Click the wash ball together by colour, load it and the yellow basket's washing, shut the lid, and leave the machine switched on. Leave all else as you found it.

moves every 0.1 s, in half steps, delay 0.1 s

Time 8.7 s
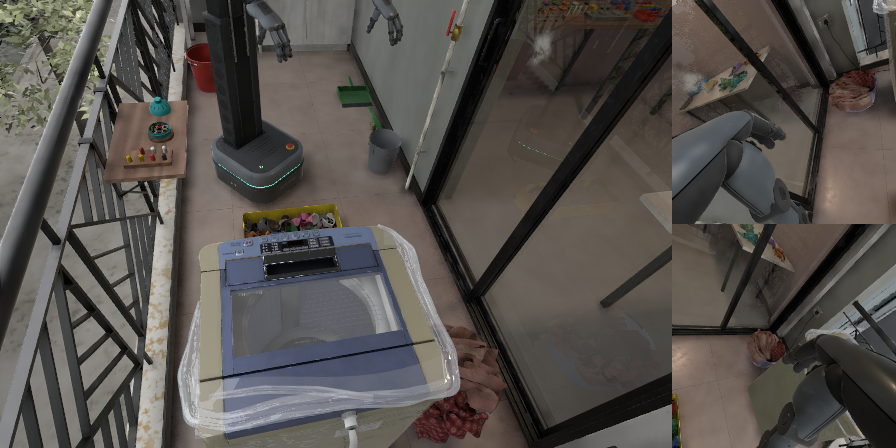C551 R460661554500600500578500437096t517487622i529606623m506607625r482607621e367638614 L557677628500600500421500561096t517513622i529394623m506393625r482393621e534605730

R471570496505522503500t500511502i499489501m500488500r501488500
R467582497505526503500t500514501i499485501m500488500r501488500
R465588497505530503500t500513500i499487500m500488500r501489500
R463590496505530503500t500510500i499488500m500488500r501488500
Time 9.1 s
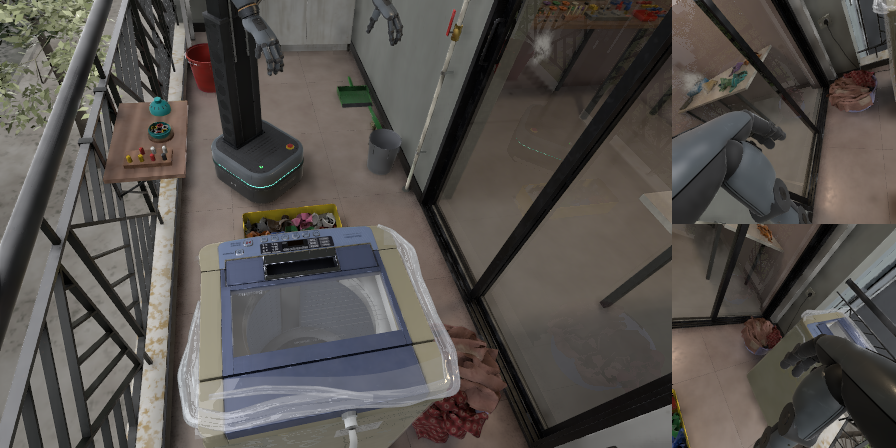C551 R454677554498600504566504425077t517500624i528592625m506595625r483595621e366642622 L556677628500600500421500561096t517513622i529394623m506393625r482393621e534605730

R463590496505530503500t500510500i499489500m500488500r501488500
R463590496505530503500t500512500i499490500m500488500r501488500
R463590496505528503500t500505500i500495500m500495500r500495500
R465588495505528503500t500503500i500496500m500495500r500495500
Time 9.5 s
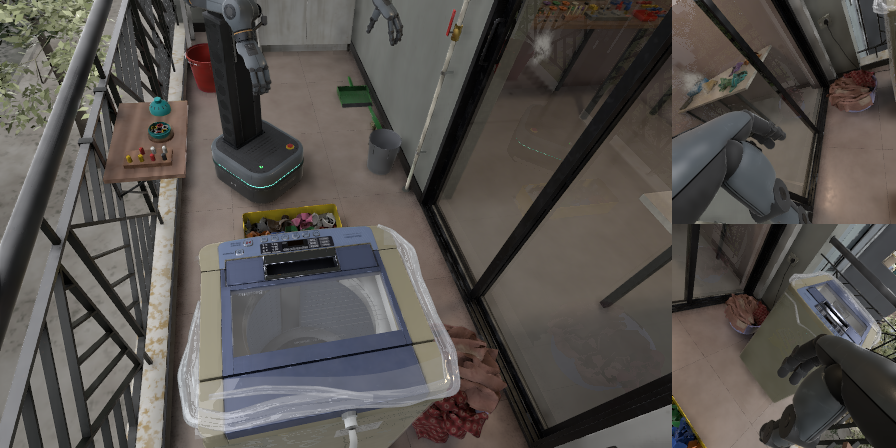C551 R445697553497600509547509412051t517512624i526579625m506581625r484580621e368645630 L556677628500600500421500561096t517513622i529394623m506393625r482393621e534605730

R463590494505530503500t500503500
R465586495502528502500
R471568496502522502500t500502500i500498500
R479548497502516502500t500509499i500495499m500496499
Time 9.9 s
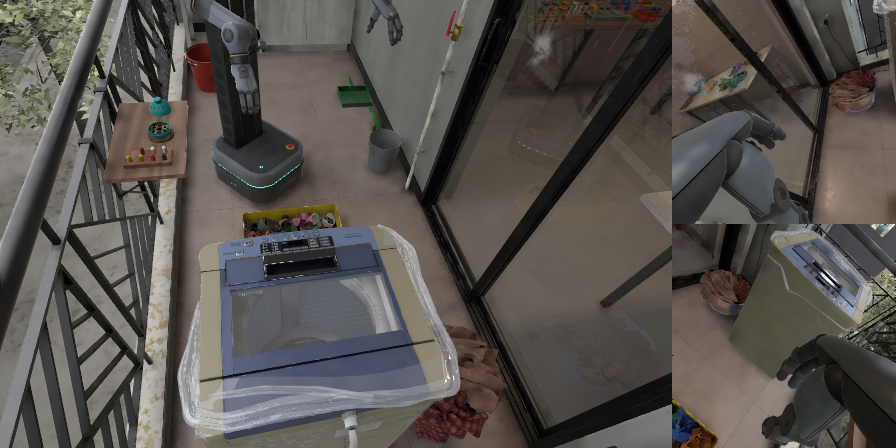C551 R438716552497599513527513405045t517515624i526577625m506578625r485577621e373648635 L557677628500600500421500561096t517513622i529394623m506393625r482393621e534605730

R490524498500510502500t500501500i500501500m500499500
R496508501i500502500
R500500500500500500500
Rm500501500
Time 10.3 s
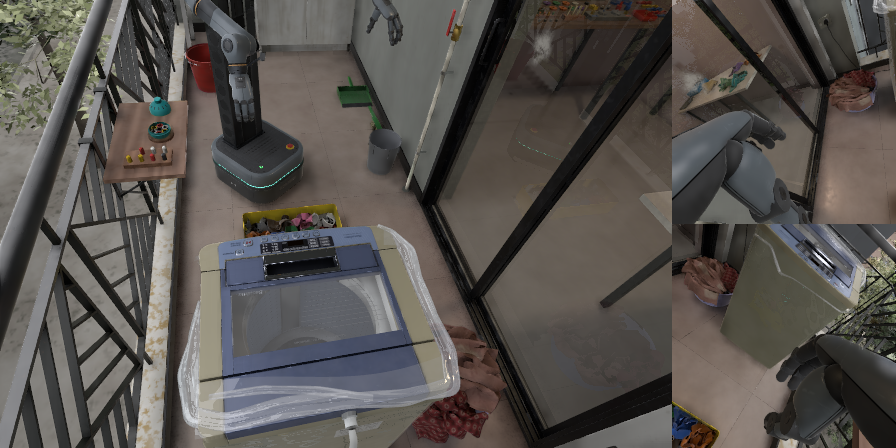C551 R436721552497599513521514403042t517518624i526576625m506576625r485577621e375648635 L556677628500600500421500561096t517513622i529394623m506393625r482393621e534605731

hold
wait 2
R500500500 L500502500
R500506502e496504499 L500506500e500506500
R500512502e496512499 L500514500e500514500
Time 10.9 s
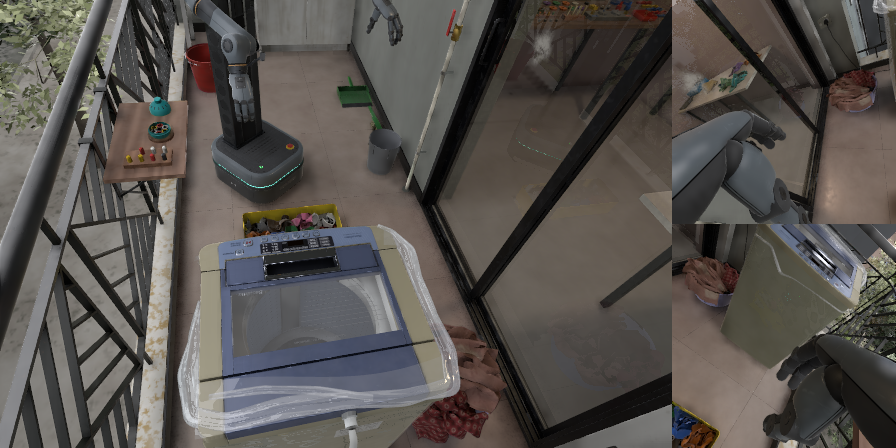C551 R436722552497599513521514403043t517517624i526577625m506577624r485577621e375649635 L557678628500600500421500561096t517513622i529394623m506393625r482393621e534605730

R500520500e498522498 L500520500e500520500
R500526498e500528500 L500526500e500526500
R500532500e500534500 L500532500e500532502
R500538500e500538500 L500538500e500540500
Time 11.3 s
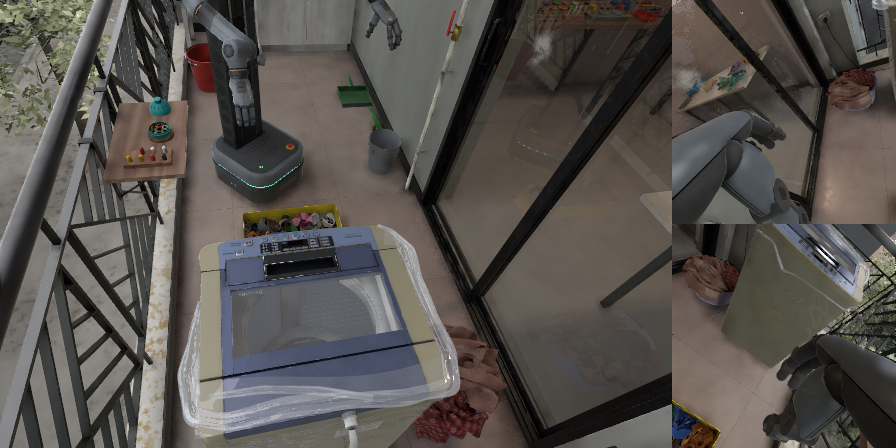C551 R436727552497599514521514403043t517517624i526577625m506577624r485577621e374655635 L557684628500600500421500561096t517513622i529394623m506393625r482393621e534611730

R500544500e500540500 L500544500e498544500
R500548500e504542499 L500550500e498546498
R500550500e504542499 L500550500e498544500
R500544500e500542500 L500542502e500542500
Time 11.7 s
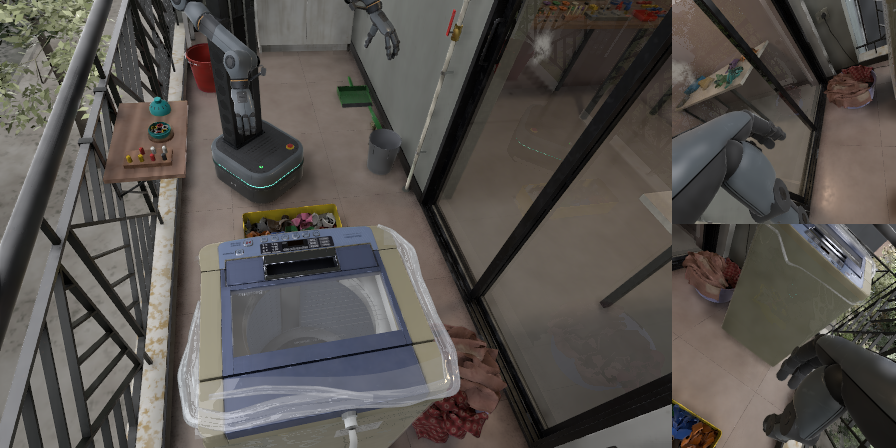C551 R436737552497599514521514403043t517517624i526577625m506577624r485577621e375661635 L556693628500600500421500561096t517513622i529394623m506393625r482393621e534619730

R500540500e500542500 L500540502e500540502
R498540500e500542500 L500540500e500542500
R498540500e500542500 L500540500e500542500
R500540500e500542500 L500540500e500540500
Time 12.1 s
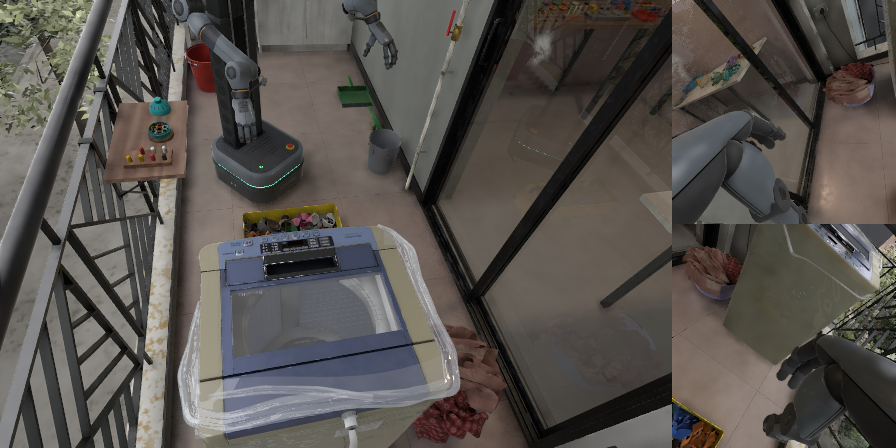C551 R436746552497599514521514403043t517517624i526577625m506577624r485577621e375671635 L557702628500600500421500561096t517513622i529394623m506393625r482393621e534628730

R500542500e500542500 L500542500e500542500
R500544500e500542500 L500544500e500542500
R500542500e500542500 L500542500e500542500
R500540500e500540500 L500540500e500542500
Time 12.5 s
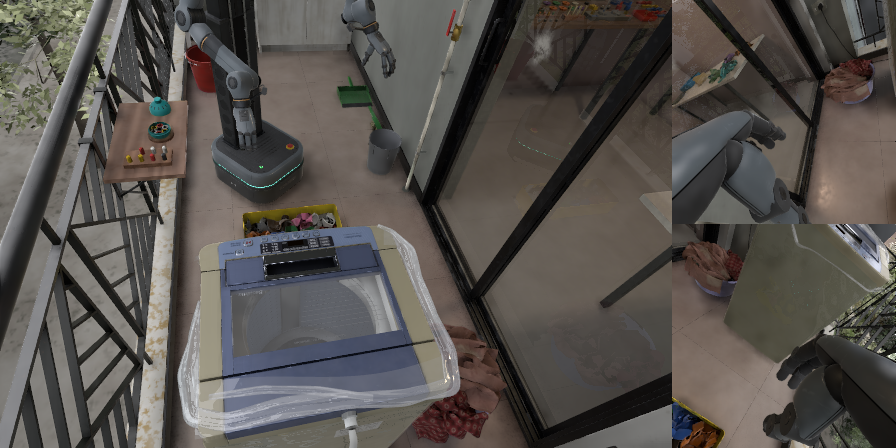C551 R436757552497599514521514403043t517517624i526577625m506577624r485577621e375682635 L557713628500600500421500561096t517513622i529394623m506393625r482393621e534640730

R500540500e500540500 L500540500e500540500
R500538500e500540500 L500538500e500540500
R500538500e498540500 L500538500e500540500
R500538500e498540500 L498538500e500540500
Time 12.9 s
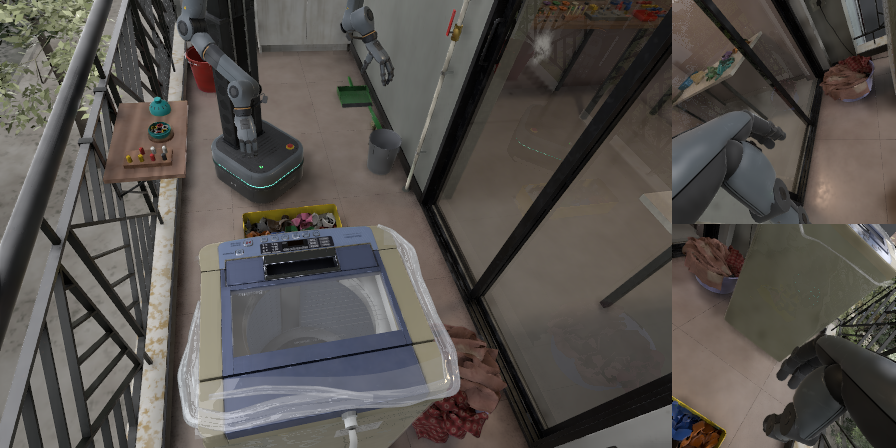C551 R436765552497599514521514403043t517517624i526577625m506577624r485577621e375691635 L557722628500600500421500561096t517513622i529394623m506393625r482393621e534649730

R500542500e500540500 L500542500e500540500
R500542500e500540500 L500542500e500540500
R500540502e500540502 L500540500e500540500
R500538500e500540502 L500538500e500540502
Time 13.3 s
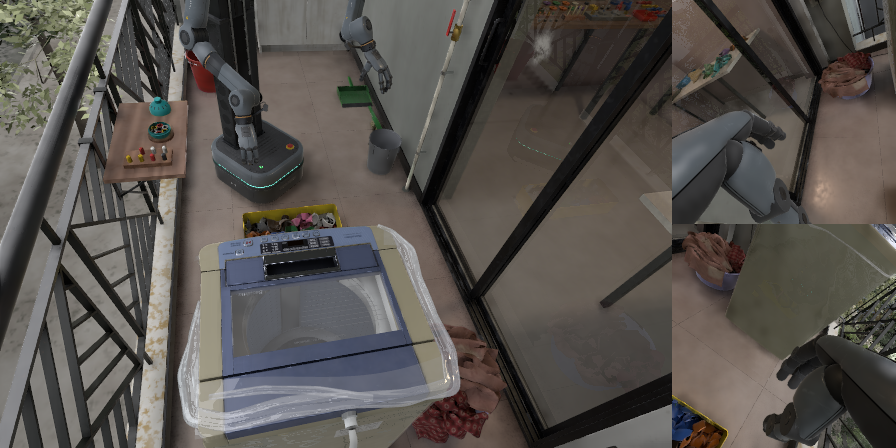C551 R436774552497599514521514403043t517517624i526577625m506577624r485577621e375700635 L556731628500600500421500561096t517513622i529394623m506393625r482393621e534657730

R500538500e498540500 L500538502e500540502
R500540500e500540500 L500540500e500540500
R500540500e500540500 L500540500e500540500
R500540500e500540500 L500540500e500540500
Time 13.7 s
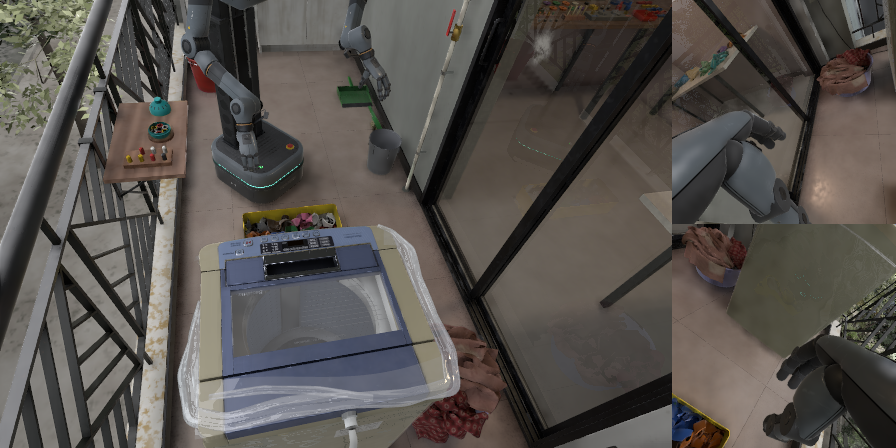C551 R436783552497599514521514403043t517517624i526577625m506577624r485577621e375709635 L557740628500600500421500561096t517513622i529394623m506393625r482393621e534666730

R500538500e498540500 L500538500e500540500
R500540500e500540500 L500538500e500540500
R500540500e500540500 L498540500e500540500
R500540500e500540500 L500540500e500540500
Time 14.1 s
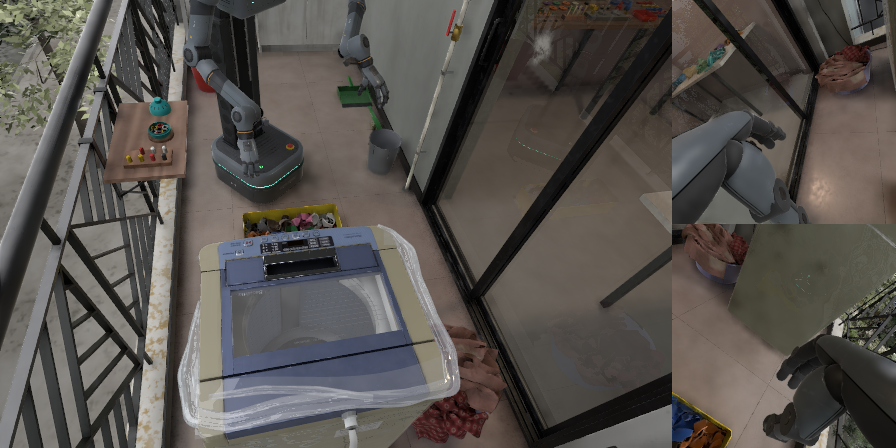C551 R436792552497599514521514403043t517517624i526577625m506577624r485577621e375718635 L556749628500600500421500561096t517513622i529394623m506393625r482393621e534675730

R500538500e498540500 L500538500e500538500
R498540500e500542502 L500540500e500540500
R500540500e500542502 L500540500e500540500
R500542500e500542500 L500542500e500542500
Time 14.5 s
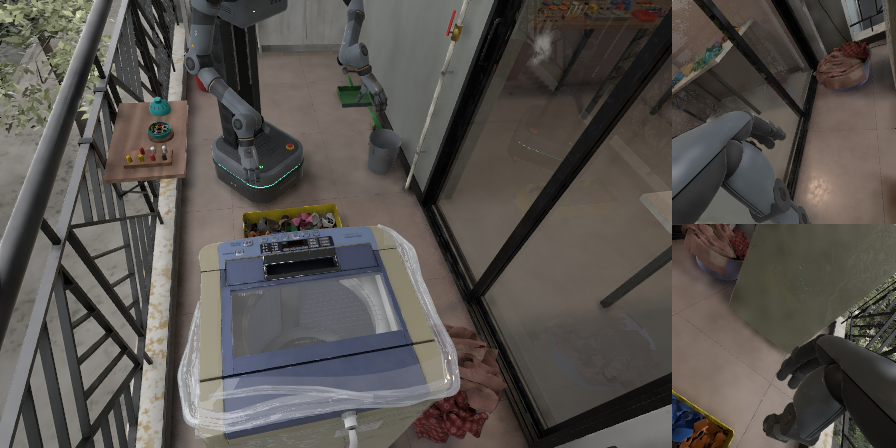C551 R436800552497599514521514403043t517517624i526577625m506577624r485577621e375724635 L556756628500600500421500561096t517513622i529394623m506393625r482393621e534682730

R500542500e500542500 L500542500e500542500
R500540500e498540500 L500542500e500542500
R500538500e498540500 L500540500e500540500
R500536500e498540500 L500534502e500538502
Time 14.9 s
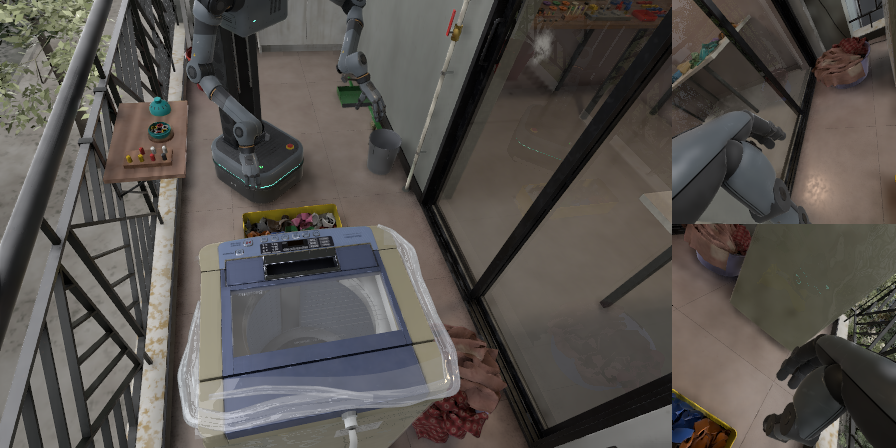C551 R436810552497599514521514403043t517517624i526577625m506577624r485577621e375736635 L557767628500600500421500561096t517513622i529394623m506393625r482393621e534693730

R500530500e496540501 L500528502e503534504
R500522500e496532501 L500522500e502528502
R500514500e498518500 L498516500e500518500
R500508500e500506500 L500508500
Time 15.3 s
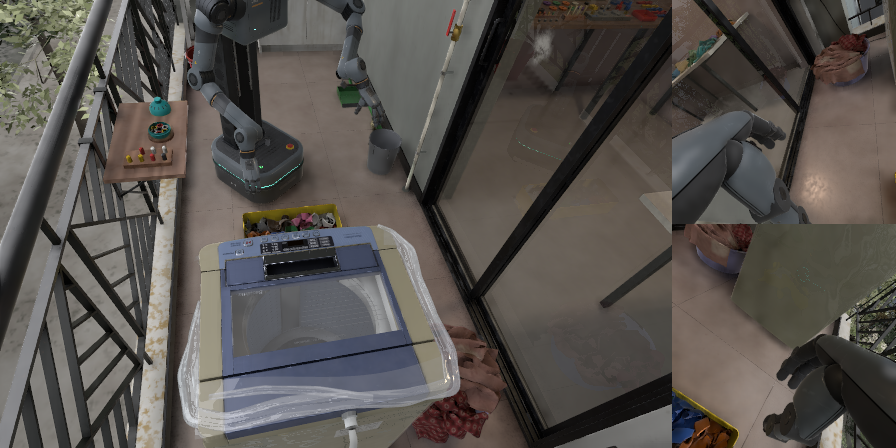C551 R436815552497599513521514403043t517517624i526577625m506577624r485577621e374742635 L557771628500600500421500561096t517513622i529394623m506393625r482393621e534699731

hold
hold
hold
R500502500 L498502500
R500506500 L498506500
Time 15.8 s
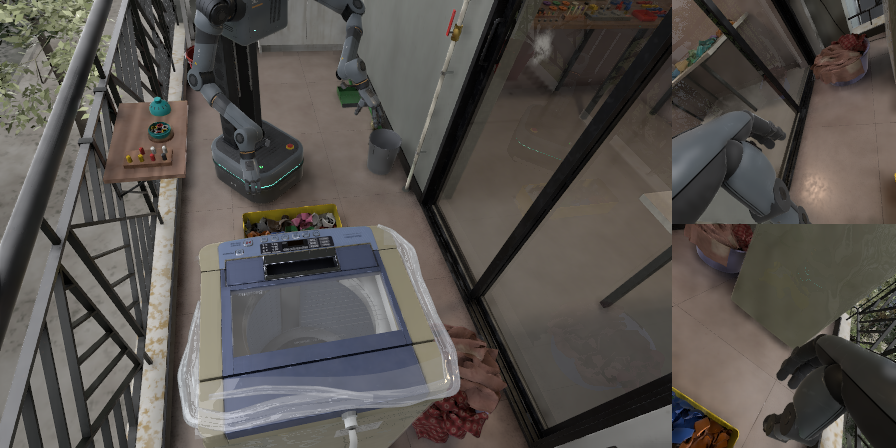C551 R436815552497599514521514403043t517517624i526577625m506577624r485577621e374743635 L557772628500600500421500561096t517513622i529394623m506393625r482393621e534699731

R500512500e500514502 L500514500e500514500
R500520500e500524502 L500520500e500522500
R500528500e498530500 L500526500e500528500
R500532500e498532500 L500530500e500532500
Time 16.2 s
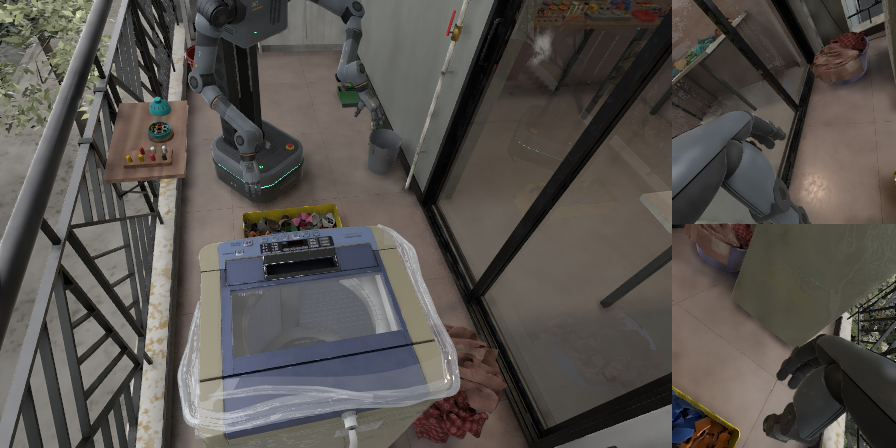C551 R436819552497599514521514403043t517517624i526577625m506577624r485577621e375745635 L556775628500600500421500561096t517513622i529394623m506393625r482393621e534702731

R500538500e500538500 L500538500e500538500
R500544500e500540500 L500544500e500542498
R500550500e502542500 L500552500e498546498
R500550500e502542500 L500552500e498546498
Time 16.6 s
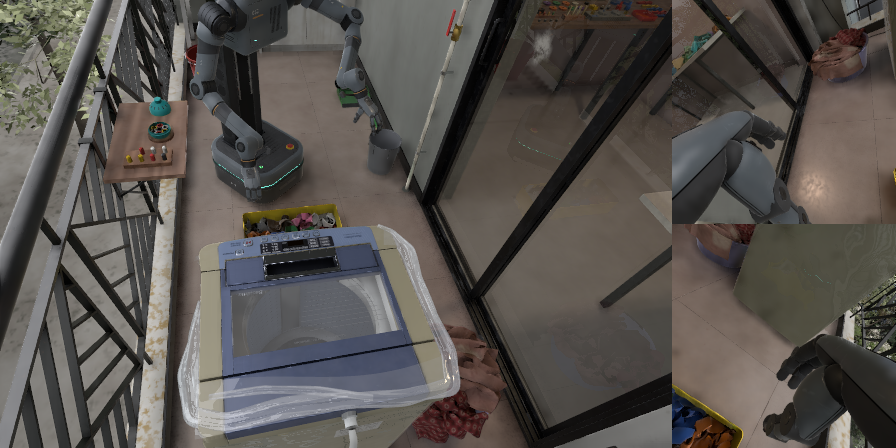C551 R436829552497599514521514403043t517517624i526577625m506577624r485577621e375756635 L556786628500600500421500561096t517513622i529394623m506393625r482393621e534713730

R500546500e502542502 L500546500e500544500
R500540500e500542502 L500540500e500542500
R500538500e498540500 L500538500e500540500
R498540500e498540500 L500538500e500540500
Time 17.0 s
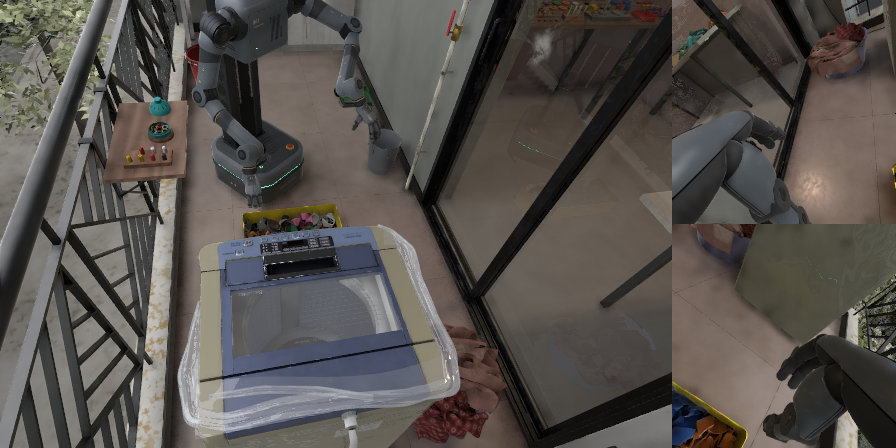C551 R436839552497599514521514403043t517517624i526577625m506577624r485577621e375765635 L556796628500600500421500561096t517513622i529394623m506393625r482393621e534722730

R498542500e500542500 L500542500e500540500
R500542500e500542500 L500542500e500542500
R502544500e500542500 L500544502e500544500
R500540500e500542500 L500540500e500542500
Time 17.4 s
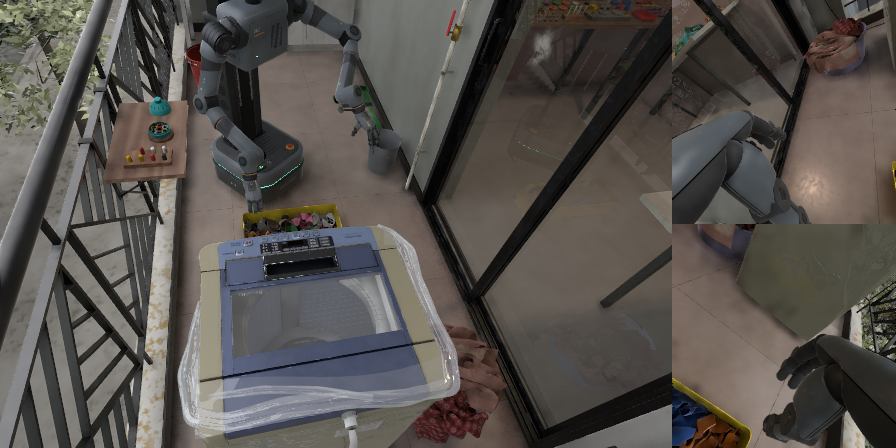C551 R436848552497599514521514403043t517517624i526577625m506577624r485577621e375774635 L556805628500600500421500561096t517513622i529394623m506393625r482393621e534732730

R500540500e500542502 L500542500e500542500
R500540500e500542500 L500540500e500542500
R500542500e500542500 L500542500e500542500
R500542500e500542500 L500540500e500540500
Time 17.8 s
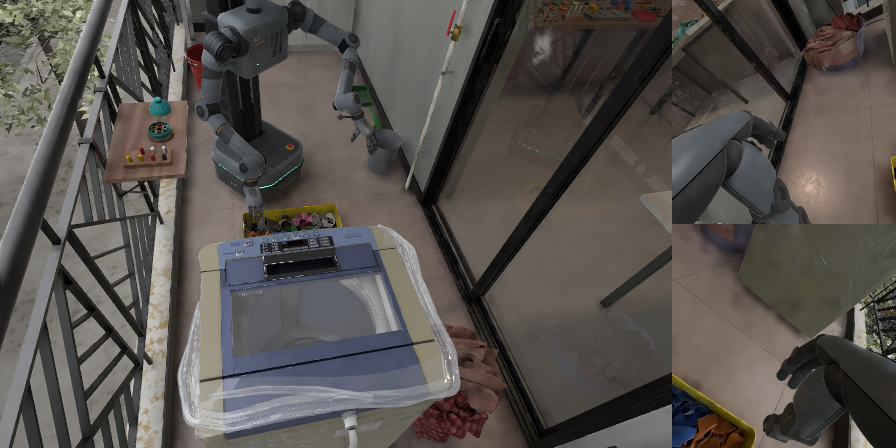C551 R436857552497599514521514403043t517517624i526577625m506577624r485577621e375783635 L556814628500600500421500561096t517513622i529394623m506393625r482393621e534741730

R500540500e500540500 L500540500e500540500
R500538500e498540500 L500538500e500540500
R500542500e500542500 L500542500e500542500
R500542500e500542500 L500542500e500542500
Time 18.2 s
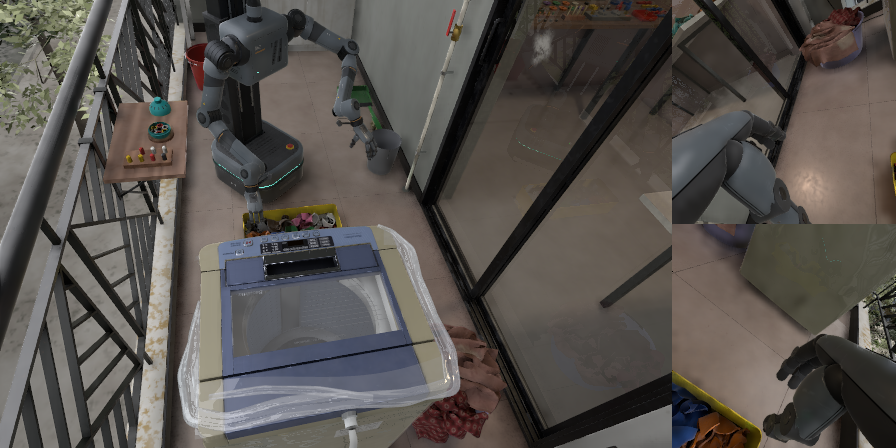C551 R436865552497599514521514403043t517517624i526577625m506577624r485577621e375790635 L556822628500600500421500561096t517513622i529394623m506393625r482393621e534747730

R500542500e500542500 L500544500e500542500
R500540500e500542500 L500542500e500542500
R500542500e500542500 L500542500e500542500
R500544500e500542500 L500542500e500544500
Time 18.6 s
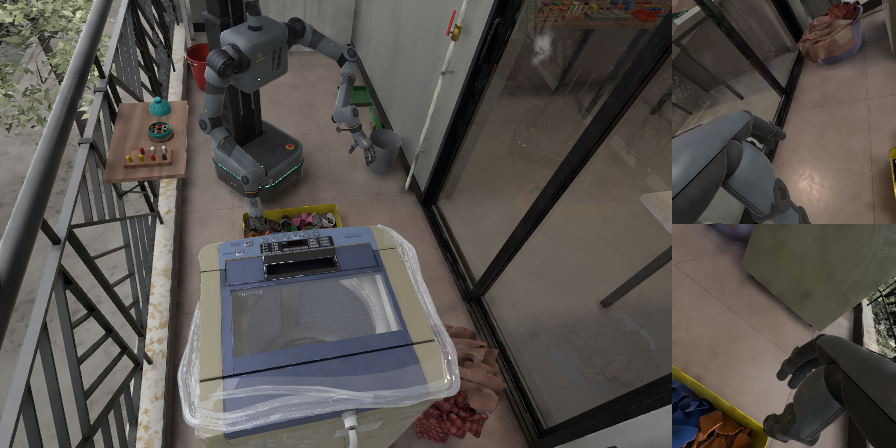C551 R436876552497599514521514403043t517517624i526577625m506577624r485577621e375802635 L557832628500600500421500561096t517513622i529394623m506393625r482393621e534759730

R500542500e500542500 L500542500e500542500
R500540500e500540500 L500540500e500540500
R500540500e500540502 L500540500e500540500
R500542500e500542502 L500542500e500542500
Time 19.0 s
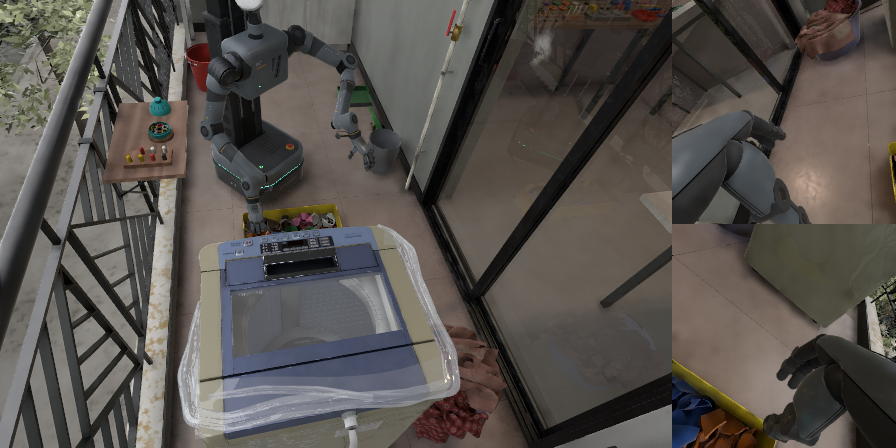C551 R436885552497599514521514403043t517517624i526577625m506577624r485577621e375811635 L557842628500600500421500561096t517513622i529394623m506393625r482393621e534768730

R500540500e498542500 L500540500e500542502
R500540500e498542500 L500540500e500542502
R498540500e498542500 L500540502e500542500
R500542500e500542500 L500542502e500542500
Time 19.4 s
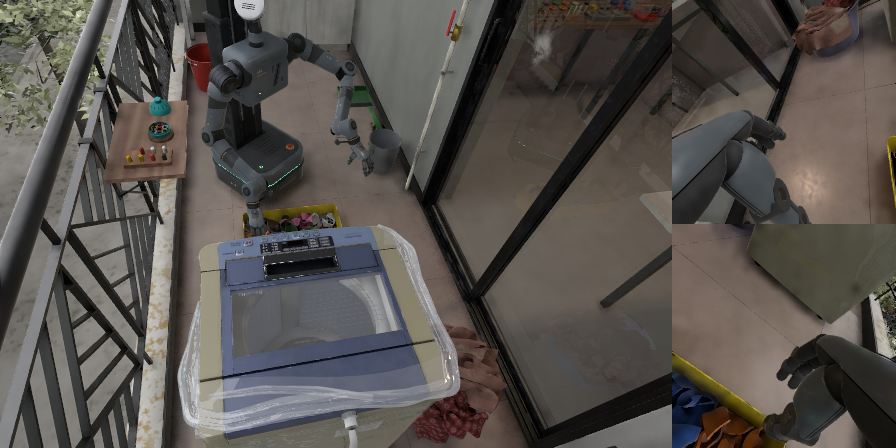C551 R436893552497599514521514403043t517517624i526577625m506577624r485577621e375818635 L557850628500600500421500561096t517513622i529394623m506393625r482393621e534775730

R500542500e500542500 L500542500e500542500
R500542500e500542500 L500542500e500542500
R500542500e500542500 L500542500e500542500
R500538500e500540500 L500538500e500540500
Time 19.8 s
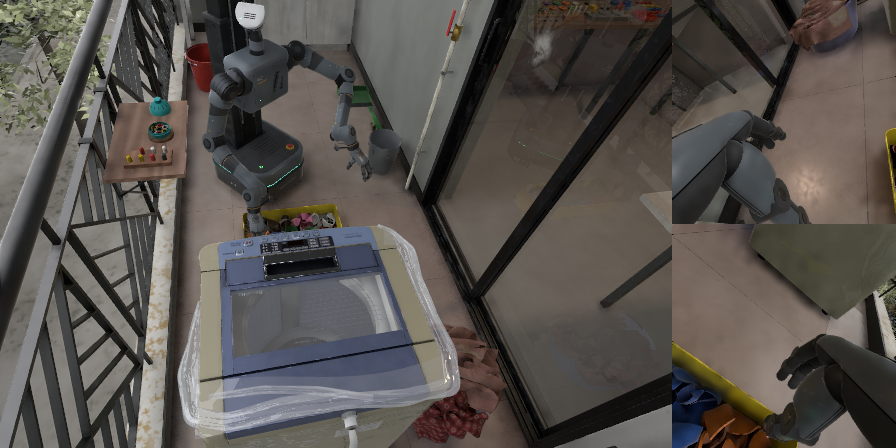C551 R436903552497599514521514403043t517517624i526577625m506577624r485577621e375829635 L557860628500600500421500561096t517513622i529394623m506393625r482393621e534787730

R500532500e498540500 L500532500e502536500
R500526500e496536501 L500526500e502530502
R500520500e498526500 L500518500e502522500
R500512500e500512500 L498512500e500512500
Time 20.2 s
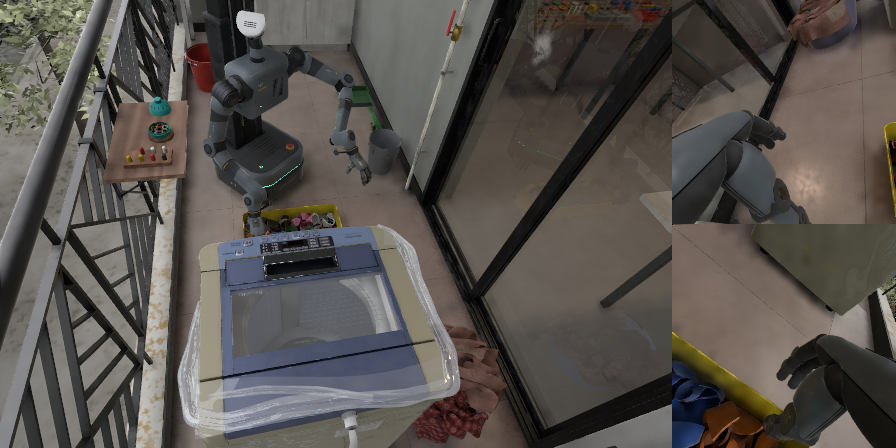C551 R436909552497599514521514403043t517517624i526577625m506577624r485577621e374837635 L557866628500600500421500561096t517513622i529394623m506393625r482393621e534793731

hold
hold
hold
hold
R492516499t500505500i500495500m500495500r500495500
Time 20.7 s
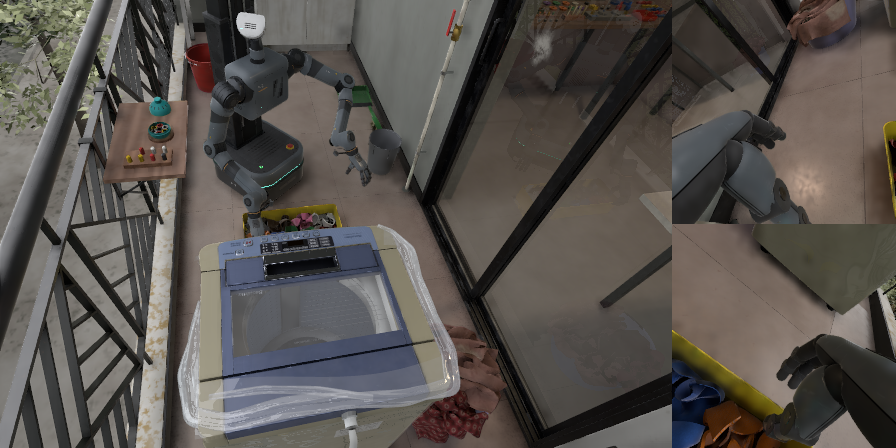C551 R436910552497599514521514403043t517517624i526577625m506577624r485577621e374837635 L556866628500600500421500561096t517513622i529394623m506393625r482393621e534794731

R483530497
R487536496t500505500m500495500r500495500
R496534499t500505500i500495500m500495500r500495500
R500534500t500501500i500498500m500499500r500496500
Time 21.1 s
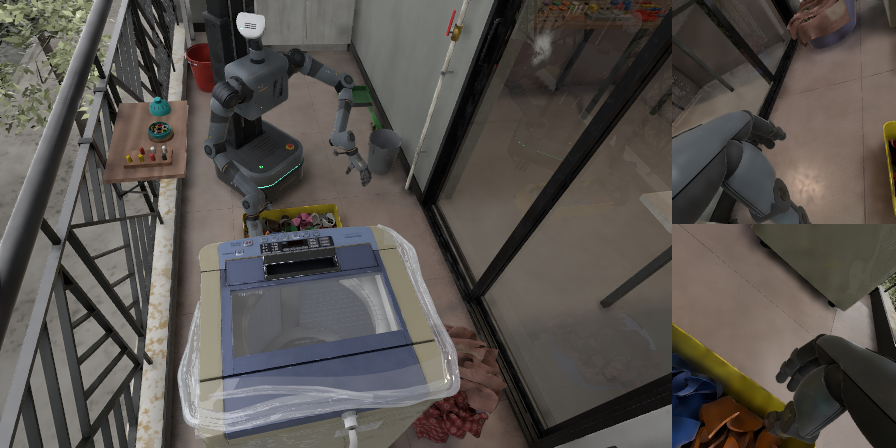C551 R433916551497599514521514403034t517522624i526572625m506572624r485572621e375837634 L556867628500600500421500561096t517513622i529394623m506393625r482393621e534794731

R500530500t500509498i500495499m500498499
R500518500t500502500i500498500m500498500
Rt500508498i500496499
Rt501516496i499491498m500495499
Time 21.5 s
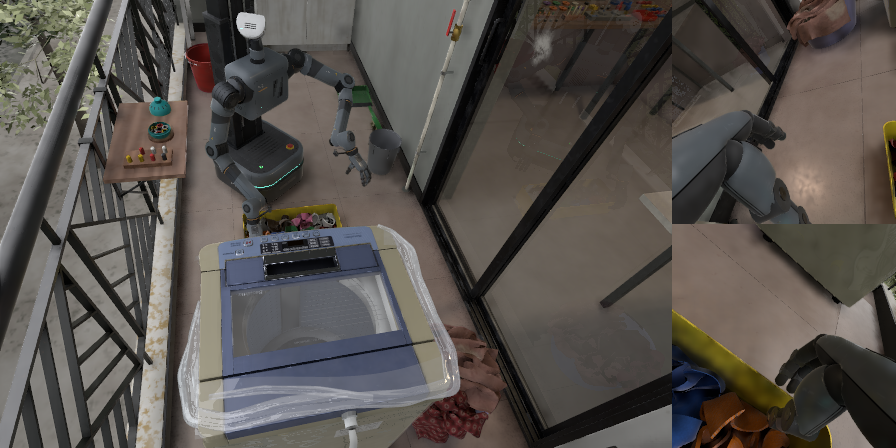C551 R433921551497599514521514403025t517527623i525568624m506569624r485569621e377838634 L556867628500600500421500561096t517513622i529394623m506393625r482393621e534794731

Rt500501500i500499500m500499500
Ri500501501m500498500r500497500
Rt499496503i500500502m500497501r500495500
Rr500495500
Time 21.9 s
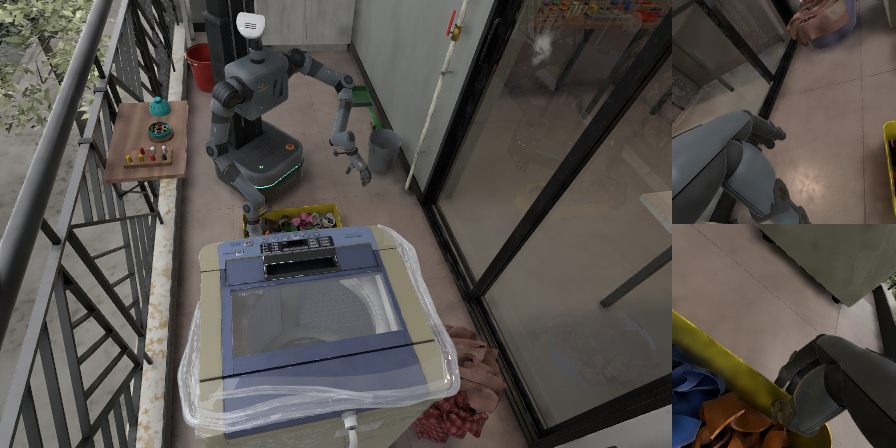C551 R433921551497599514521514403018t517531623i525566624m506566624r486567621e377838634 L556867628500600500421500561096t517513622i529394623m506393625r482393621e534794731

Ri500495500m500496500r500495500
Rt500505500i499494500m500495500r500495500
Rt500506500i499494500m500495500r500495500
Ri499494500m500495500r500494500
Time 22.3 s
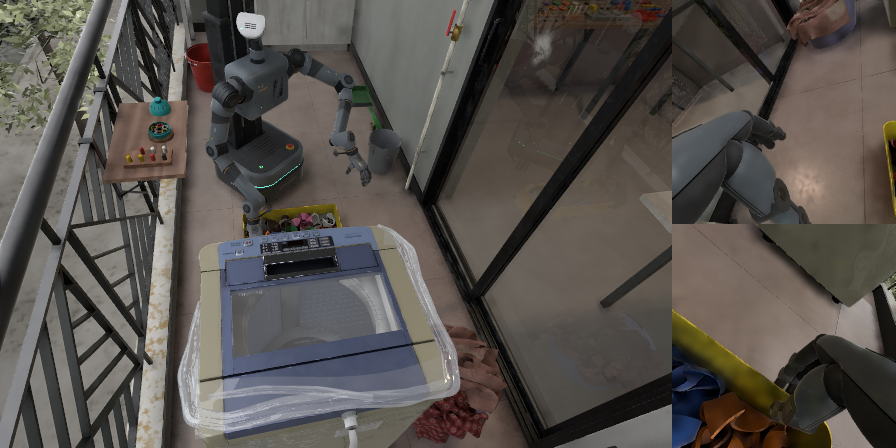C551 R433921551497599514521514403012t517533624i525561625m506562625r486562621e377838634 L556867628500600500421500561096t517513622i529394623m506393625r482393621e534794731

Rt500505500i499493500m500495500r500494500
Rt500506500i499494500m500495500r501494500
Ri500498499m500495500r500495500
Rt500503499i500496499m500499500r500495500
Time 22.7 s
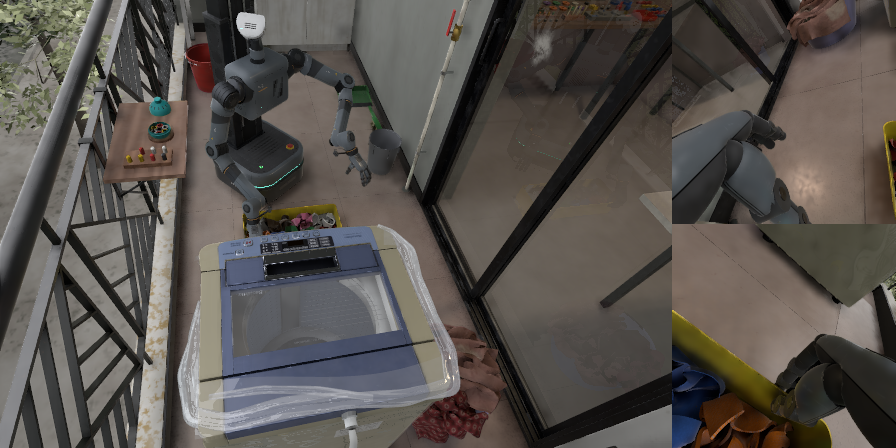C551 R433921551497599513521514403001t516538625i524555626m506555625r487554621e377838634 L556867628500600500421500561096t517513622i529394623m506393625r482393621e534794731

Rt501509497i499493498m500499499r500498499
Rt502515494i499490497m500498498r500497499
Rt503519493i499489496m500497498r500496498
Rr500497499
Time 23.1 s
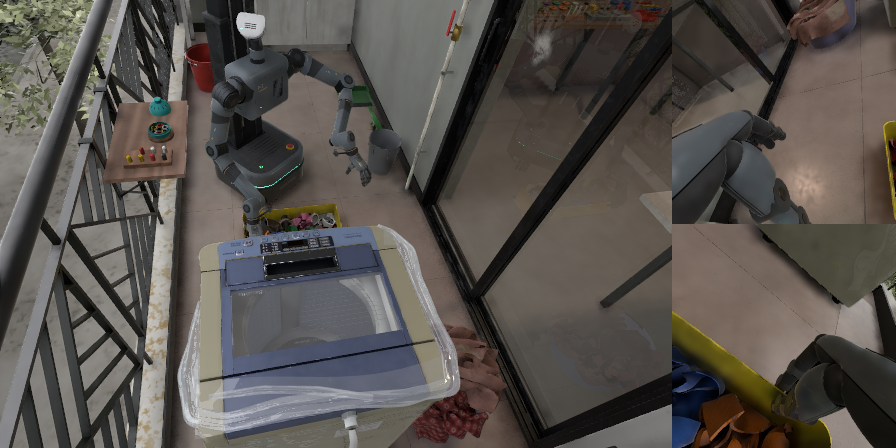C551 R433921551497599514521514403000t517539624i524553626m506554624r487553621e377838634 L556867628500600500421500561096t517513622i529394623m506393625r482393621e534794731

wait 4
R491500493
R479500485
R468500475
R461500470
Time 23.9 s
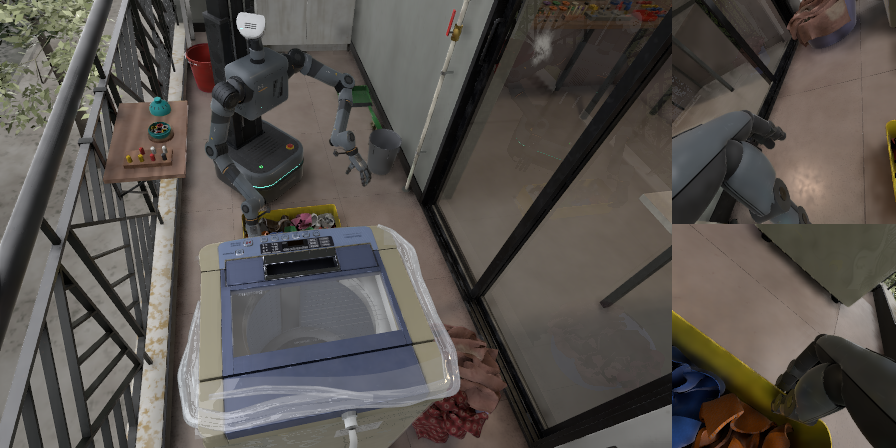C551 R431921549497599514521514403000t517539624i524553626m506554624r487553621e376837632 L556867628500600500421500561096t517513622i529394623m506393625r482393621e534794731

R458500466
R456500466
R457500468
R457500468
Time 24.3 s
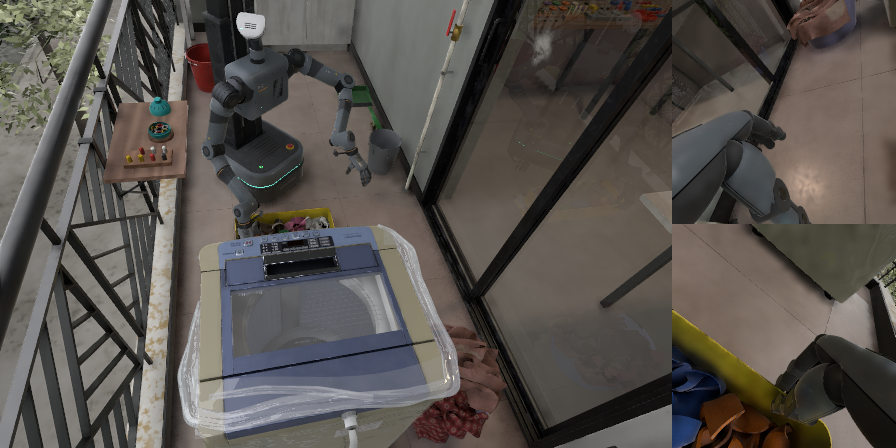C551 R423921543497599514521514403000t517539624i524553626m506554624r487553621e373836629 L556867628500600500421500561096t517513622i529394623m506393625r482393621e534794731

R458500466
R458502466
R458502466
R457500468
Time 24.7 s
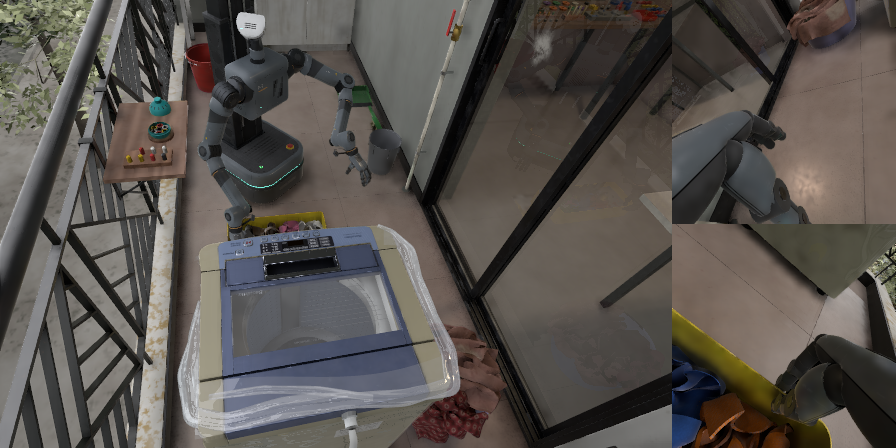C551 R413921536497599513522514403000t517539624i524553626m506554624r487553621e370833625 L556867628500600500421500561096t517513622i529394623m506393625r482393621e534794731

R457502468
R457502468
R457502468
R456502466
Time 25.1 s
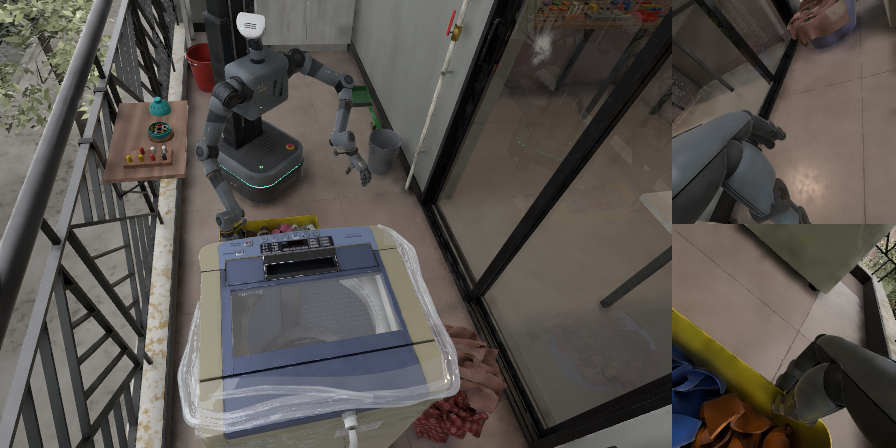C551 R403921528497599514521514403000t517539624i524553626m506554624r487552621e368830618 L556867628500600500421500561096t517513622i529394623m506393625r482393621e534794731

R456502466
R459502468
R457502468t502518493m500499500r500497499
R459500468
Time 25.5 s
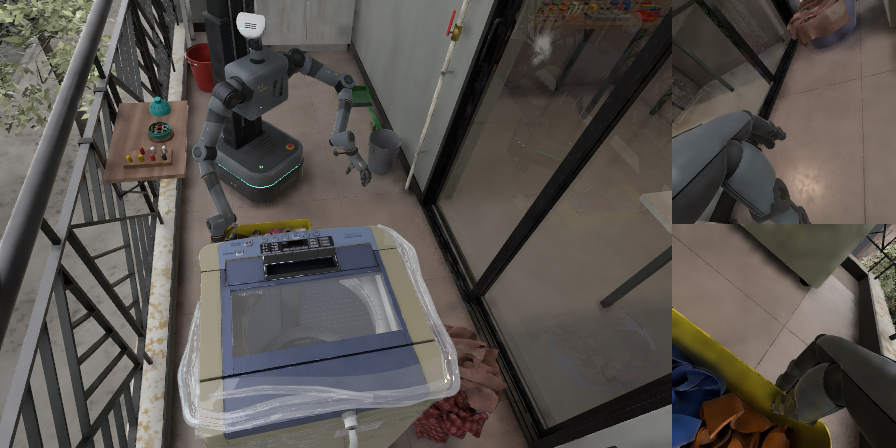C551 R394921521498599514521514403000t517539624i524553626m506554624r487552621e368827612 L556867628500600500421500561096t517513622i529394623m506393625r482393621e534794731

R466502475
R475502482
R488502490
hold
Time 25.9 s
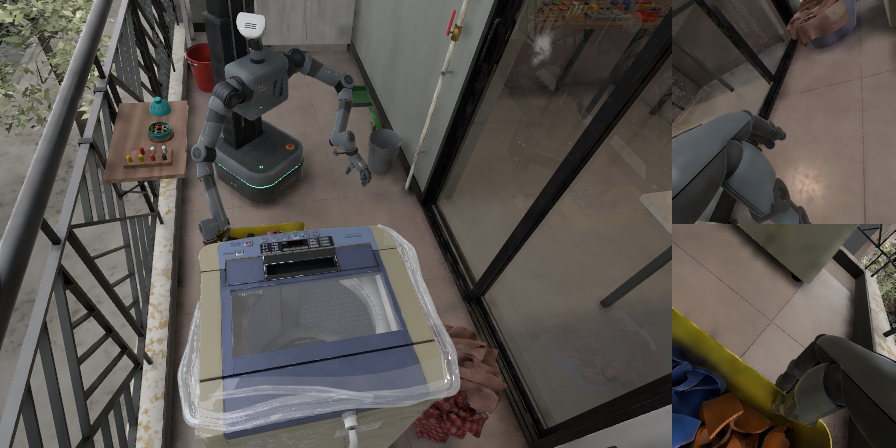C551 R387921516498599513521514403000t517539624i524553626m506554624r487552621e369825608 L556867628500600500421500561096t517513622i529394623m506393625r482393621e534794731

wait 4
Rt501513496i499492497
Rt500505499i500497499m500499500r500499500
Rt500499500i500501500m500501500r500501500
Rt500499500i500502500m500502500r500502500
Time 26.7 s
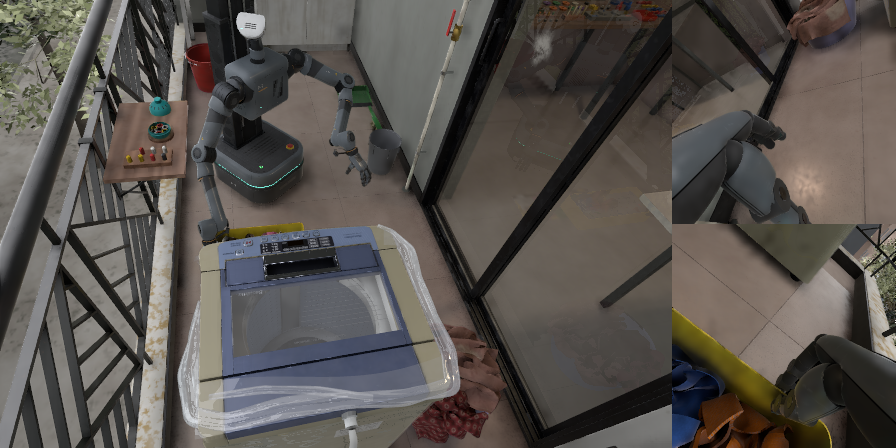C551 R387921516497599513521514403000t517537625i524554626m506554624r487552622e369825608 L556867628500600500421500561096t517513622i529394623m506393625r482393621e534794731

Rt500499500i500502500m500503500r500503500
R500500502t500498500i500503500m500503500r500503500
Rt500495499i501507499m500506500r499507500
Rt500490499i501514500m500511500r499508499
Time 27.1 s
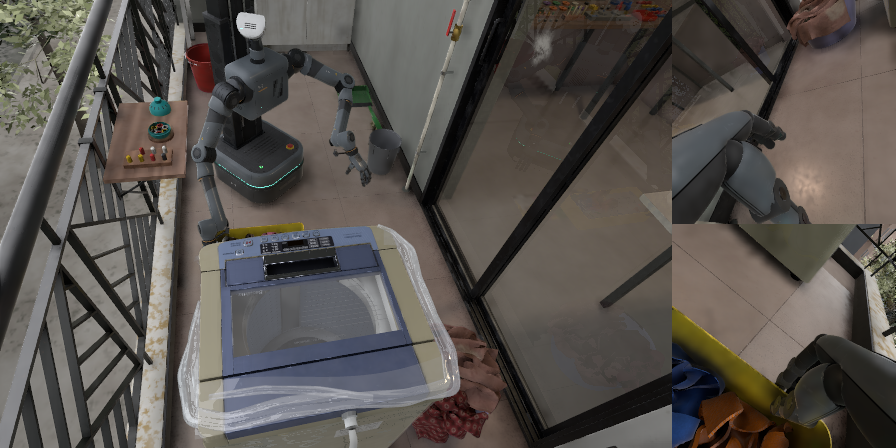C551 R387921516497599514521514403006t517535624i524557625m506558624r487556621e368825608 L556867628500600500421500561096t517513622i529394623m506393625r482393621e534794731

Rt500486499i501516499m500514500r499512499
Rt500484500i502516500m500517501r499514500
Rt500482500i501515499m500518500r498517500
Rt500484500i501514500m500516500r499514501
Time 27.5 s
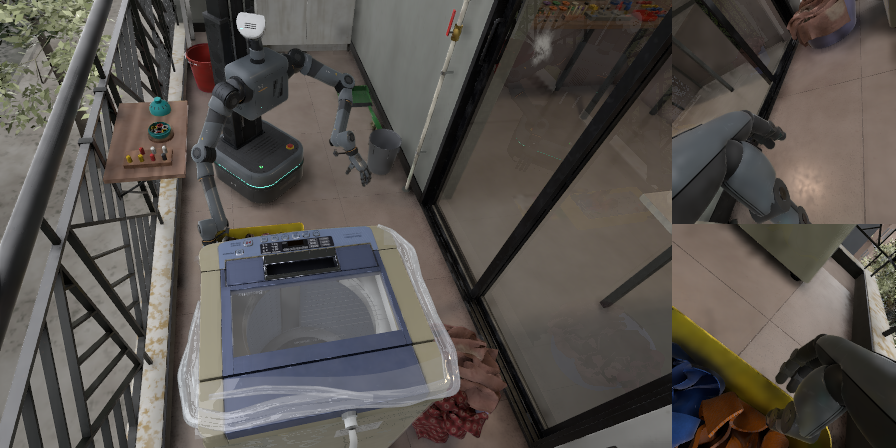C551 R387921516497599514521514403036t517521624i526574625m506574625r485570621e368825608 L556867628500600500421500561096t517513622i529394623m506393625r482393621e534794731

Rm500510500r499513500
Rt500495500m500504500r499509500
hold
hold
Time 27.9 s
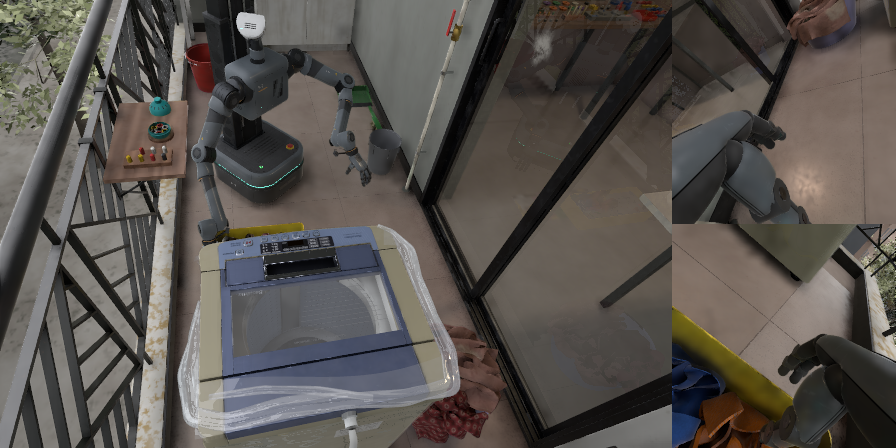C551 R387921516497599514521514403061t516508624i527585625m506586625r484585621e368825608 L556867628500600500421500561096t517513622i529394623m506393625r482393621e534794731

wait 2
R500494500
R500474500
R500452500
R505440503e452484516
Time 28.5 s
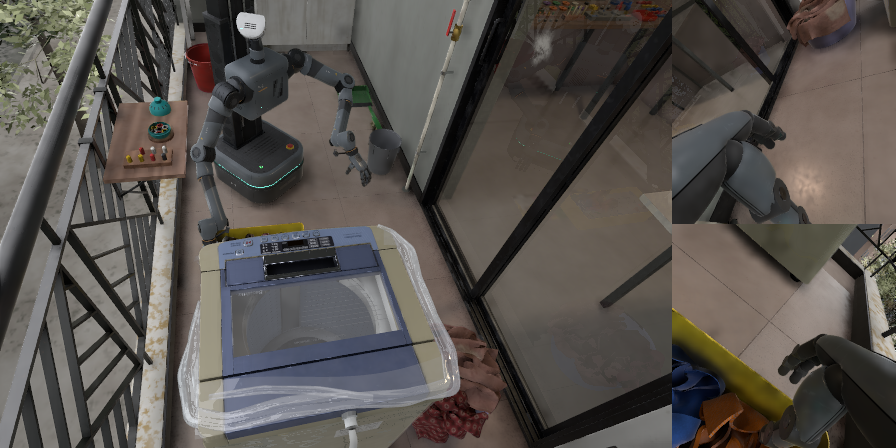C551 R387917516497599513521514403061t516508624i527585625m506586625r484586621e364824610 L556867628500600500421500561096t517513622i529394623m506393625r482393621e534794731

R510438513500496500500e450482520
R525446529500492500500e456488529
R541456544498488498500e463494536
R556464560497484496500
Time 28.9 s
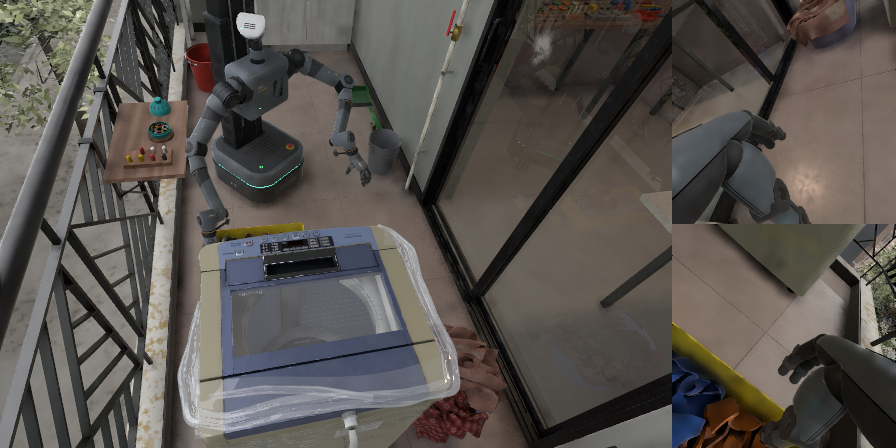C551 R391905520497599512525513404061t516508624i527585625m506586625r484586621e355821616 L556867628500600500421500561096t517513622i529394623m506393625r482393621e534794731

R566466571497482496500
R568466574497480496500
R570466574497480496500
R570466574499480496500
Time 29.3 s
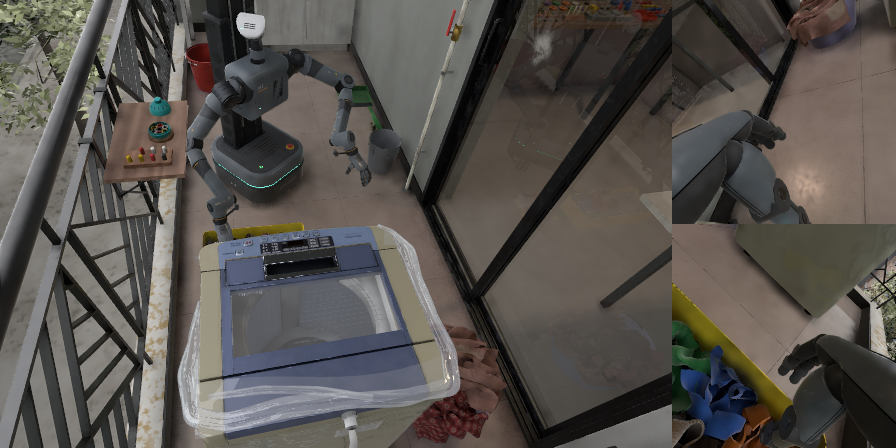C551 R405897535497600509539509408061t516508624i527585625m506586625r484586621e349821626 L556867628500600500421500561096t517513622i529394623m506393625r482393621e534794731

R570466574497478496500
R568468574497478496500
R568466574497480496500
R568466574497480496500
